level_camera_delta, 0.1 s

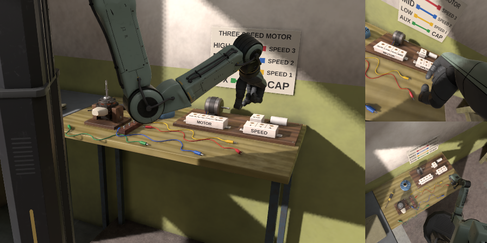R 215 357 1178, -13 99 10, 57 0 82, 9, tips 22 35 128, 24 73 130, 8 52 89, -13 48 80. Base. Camera 1330, 1 33 94, 100 -2 0

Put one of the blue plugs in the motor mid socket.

R464515539502489503491t501509497i502492497m500500498r500500497 B500500500
